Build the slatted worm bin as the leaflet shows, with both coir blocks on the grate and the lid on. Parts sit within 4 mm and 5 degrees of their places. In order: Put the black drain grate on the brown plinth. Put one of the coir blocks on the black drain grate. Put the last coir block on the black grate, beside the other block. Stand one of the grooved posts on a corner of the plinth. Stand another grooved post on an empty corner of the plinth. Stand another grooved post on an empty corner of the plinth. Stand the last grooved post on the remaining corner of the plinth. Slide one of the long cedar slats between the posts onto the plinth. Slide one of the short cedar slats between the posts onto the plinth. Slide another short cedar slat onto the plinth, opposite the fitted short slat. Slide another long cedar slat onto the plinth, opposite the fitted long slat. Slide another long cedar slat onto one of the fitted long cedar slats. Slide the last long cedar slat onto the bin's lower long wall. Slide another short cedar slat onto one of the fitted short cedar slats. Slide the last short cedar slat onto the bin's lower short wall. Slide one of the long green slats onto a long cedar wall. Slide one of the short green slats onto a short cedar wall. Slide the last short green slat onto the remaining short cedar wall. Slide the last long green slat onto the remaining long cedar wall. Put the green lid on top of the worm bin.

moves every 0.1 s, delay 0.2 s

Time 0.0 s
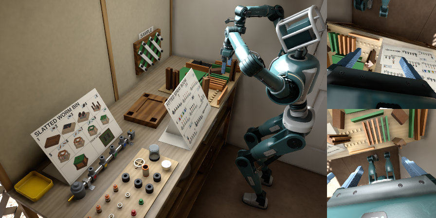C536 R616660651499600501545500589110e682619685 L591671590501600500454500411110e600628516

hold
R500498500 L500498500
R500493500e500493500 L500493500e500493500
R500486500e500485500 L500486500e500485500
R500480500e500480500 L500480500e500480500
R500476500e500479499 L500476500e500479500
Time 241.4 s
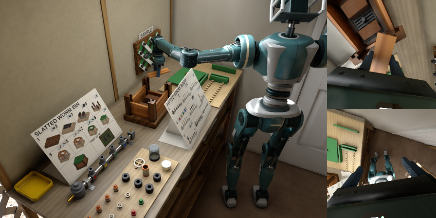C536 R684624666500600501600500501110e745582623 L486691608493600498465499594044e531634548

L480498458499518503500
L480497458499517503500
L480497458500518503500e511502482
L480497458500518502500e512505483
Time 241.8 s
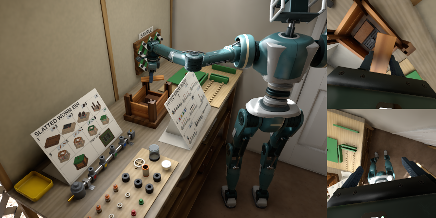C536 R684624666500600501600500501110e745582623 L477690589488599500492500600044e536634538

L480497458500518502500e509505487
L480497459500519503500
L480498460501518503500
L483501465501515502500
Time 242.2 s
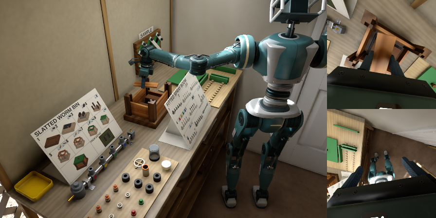C536 R684624666500600501600500501110e745582623 L468689571485599504519499598044e540635531

L487505472500512502500
L492507484500508502500
L496508493
L499509498
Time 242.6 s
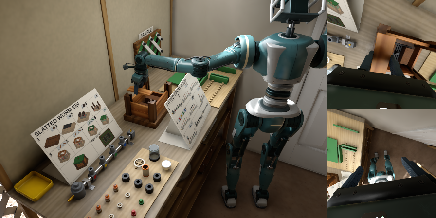C536 R684624666500600501600500501110e745582623 L462690557483598508539499592044e542637528

L500509500
L500508500
L500507500
L500505500
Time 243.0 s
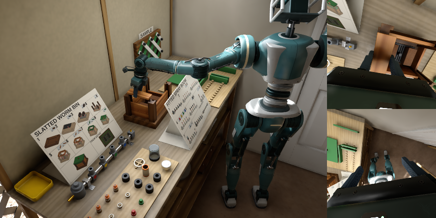C536 R684624666500600501600500501110e745582623 L461694556482598509541499591044e542639528

L500503500
L500502500
hold
hold
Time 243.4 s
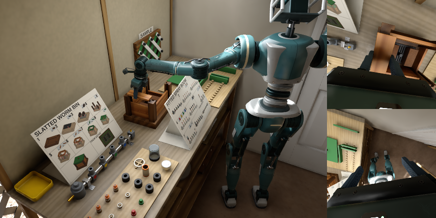C536 R684624666500600501600500501110e745582623 L461696556482598509540499591044e542639528

L500499500500501500500
hold
hold
hold
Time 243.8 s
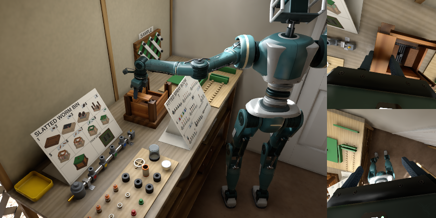C536 R684624666500600501600500501110e745582623 L461696556482598509541499591044e542640528

L501502501498500498500
L502504501497500496500
L501505501498500497500e496503506
L500505500e498504502
L500504500e499503501
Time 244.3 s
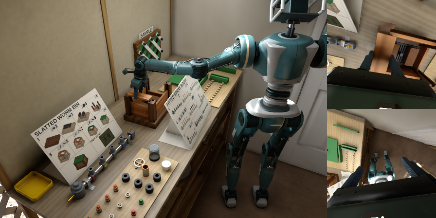C536 R684624666500600501600500501110e745582623 L461697556485599507541500591044e541639530

L500503500
L500503500
L500504500
L500500500
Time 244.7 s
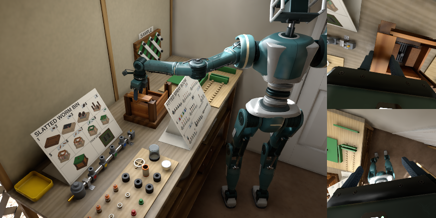C536 R684624666500600501600500501110e745582623 L461698556486599506541500591044e541641530

hold
hold
hold
hold
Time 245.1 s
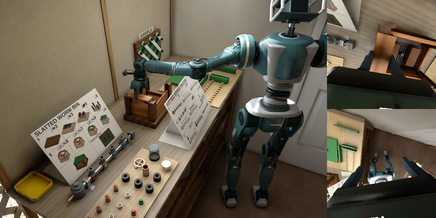C536 R684624666500600501600500501110e745582623 L461699556486599506541500591044e541641530

hold
L500500500500500500516
hold
hold
hold
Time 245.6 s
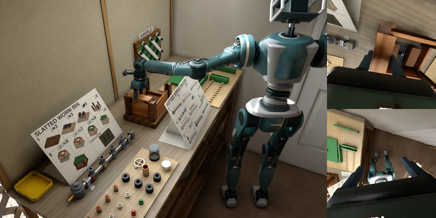C536 R684624666500600501600500501110e745582623 L461699556486599506541500591053e541641530

L500498500
L500492500
L500486501
L501488501498500500500
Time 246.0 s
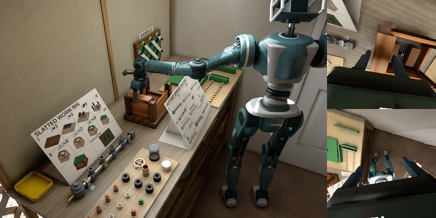C536 R684624666500600501600500501110e745582623 L461698556486599506541500591060e541640530

L501491501496499501500
L500490502491499503500
L501487502486499505500
L502487503484499506500
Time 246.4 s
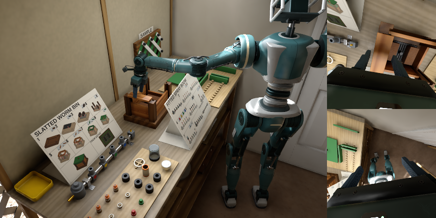C536 R684624666500600501600500501110e745582623 L462693556485599501540505591060e541637530

L502488503484498506500
L502490505484498506500e496488508
L502491505483499506500
L503493506483499506500
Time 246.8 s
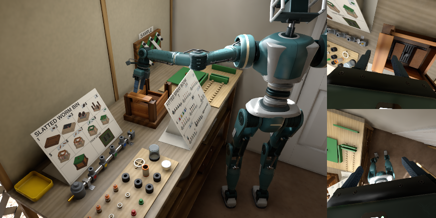C536 R684624666500600501600500501110e745582623 L462687558477595477537530588060e540630532

L504495506483499505500
L504496506484498505500
L503498506484498506500
L503500506483499506500
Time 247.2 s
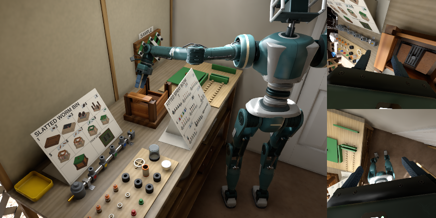C536 R684624666500600501600500501110e745582623 L464685560470583454532554578060e537625537

L503502506483499506500
L503504505484498506500
L503506504484498505482e490507522
L502507503483499505500e490510523
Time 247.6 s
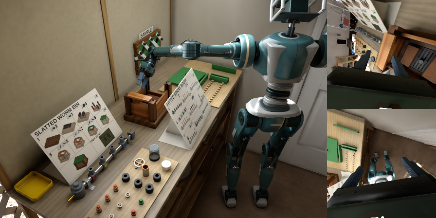C536 R684624666500600501600500501110e745582623 L465685563464566434524575562060e533623546

L501509502483499506500
L500511500483499506500
L499512499484499506500
L499511497487499505500
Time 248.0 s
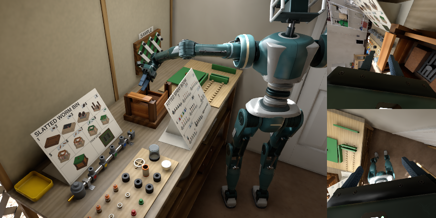C536 R684624666500600501600500501110e745582623 L466689564461544419516590541042e529626556

L499510496490499504500
L498507496492499503500
L498505498494499501500
L499503499
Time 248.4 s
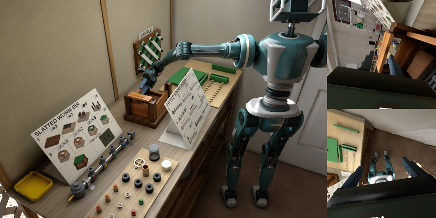C536 R684624666500600501600500501110e745582623 L465693562461525412510597524042e526632566

hold
hold
L499501496
L496503492
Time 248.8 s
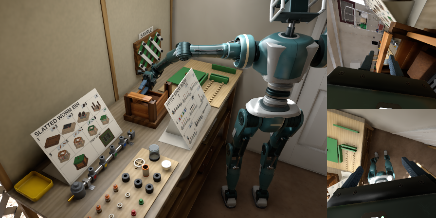C536 R684624666500600501600500501110e745582623 L465694562461522410509598520042e525634569

L495503489
L495503489
L495502489
L495502490
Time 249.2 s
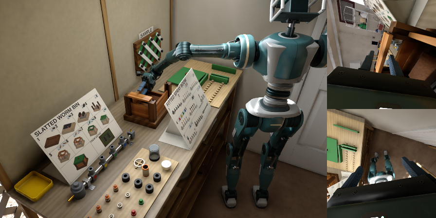C536 R684624666500600501600500501110e745582623 L464696558461522410509598520042e525634569

L497501493
L498501496
hold
hold
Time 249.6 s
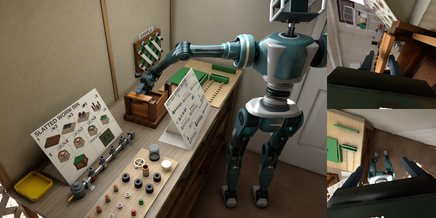C536 R684624666500600501600500501110e745582623 L462696555461522411509598520042e526633568

L500500500500500500460
L500500500500500500460
L500500500500500500463
hold
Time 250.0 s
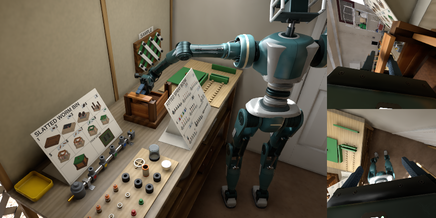C536 R684624666500600501600500501110e745582623 L462696554461522410509598520032e526633568

hold
hold
hold
hold
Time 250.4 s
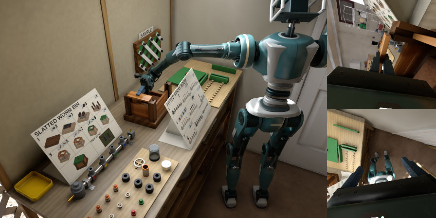C536 R684624666500600501600500501110e745582623 L462696554461522411509598520011e526633568

L500494501
L500489502
L501487503501500500500
L503487505502500499500
L504488508507500497500
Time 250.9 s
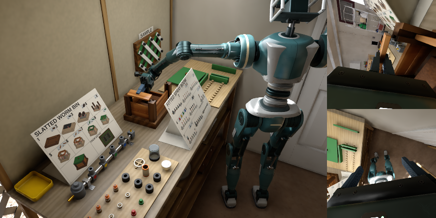C536 R684624666500600501600500501110e745582623 L462693555461522411509597520011e526632567

L505488510511500495500e504490482
L506488513514499494500e505493480
L508489517515500493500
L509489520516500492500
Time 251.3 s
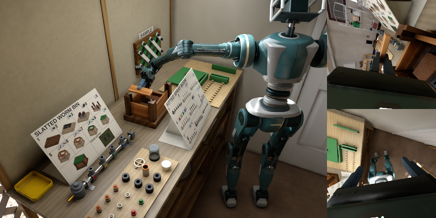C536 R684624666500600501600500501110e745582623 L464688559463535414514594532011e527628561

L510490522516500493500
L511492523515500493500
L511493524515500493500
L512495526516500492500
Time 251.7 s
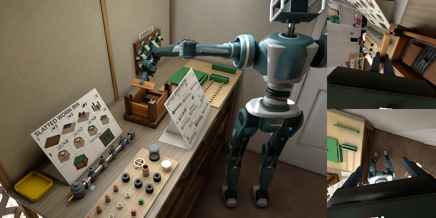C536 R684624666500600501600500501110e745582623 L468683568467559426524581554011e530625554

L512496526516500492500
L512496527516500493500e500507496
L512498527516500493500
L512500527516500493500
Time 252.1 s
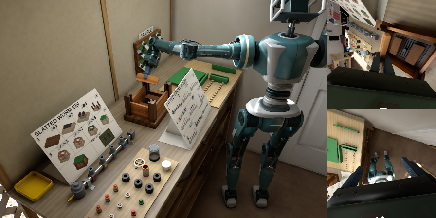C536 R684624666500600501600500501110e745582623 L473681580475578443532563571011e530626551

L512500526516499493500
L511501525516499492500
L511503523516500492500
L510504521516500493500
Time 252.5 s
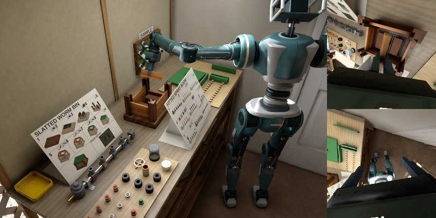C536 R684624666500600501600500501110e745582623 L478680591484592463537540584011e530629550

L509504519516500493500
L508505517516500493500e501510494
L506506515515500493500
L504506510511500495500
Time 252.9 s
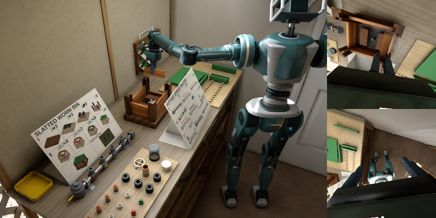C536 R684624666500600501600500501110e745582623 L482682600495599487540514591011e531631549

L503505506506500498500
L502504504
L502505503
L501505503
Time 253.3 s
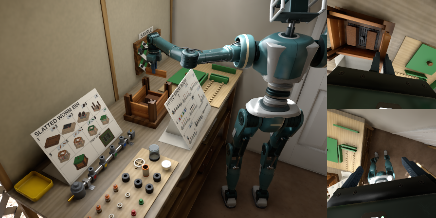C536 R684624666500600501600500501110e745582623 L484684605500600501540499591011e531634546

L501505502
L500505500
L500505499
L500503499
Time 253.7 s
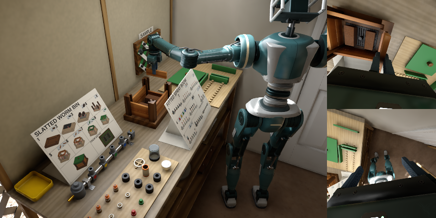C536 R684624666500600501600500501110e745582623 L484686606500600501540499591011e531634547

L500502500
hold
hold
hold
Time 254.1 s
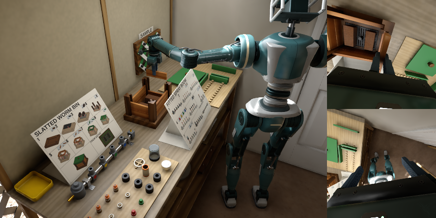C536 R684624666500600501600500501110e745582623 L484688605500600500540499591011e531634547

L500503500500501499500
L500506501
L500506501
L500505500
L500507499
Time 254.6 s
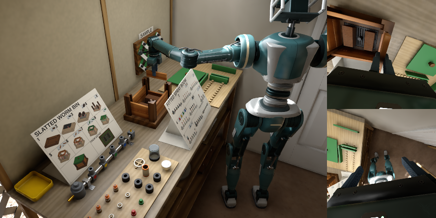C536 R684624666500600501600500501110e745582623 L484689606501600501541499591011e531634547

L500509499
L500509500
L500508500
L500509500
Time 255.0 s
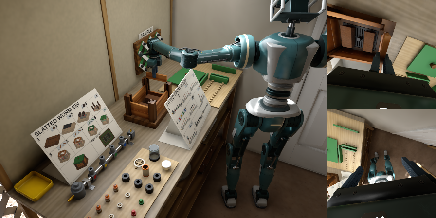C536 R684624666500600501600500501110e745582623 L484693605501600500541499591011e531635547

L500512500
L500516500e499506501
L500521500
L500528501500500501500
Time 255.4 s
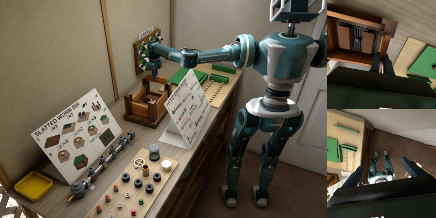C536 R684624666500600501600500501110e745582623 L484698605501600500541499591011e531635547

L500532500
L500528500
L500522499
L500515499
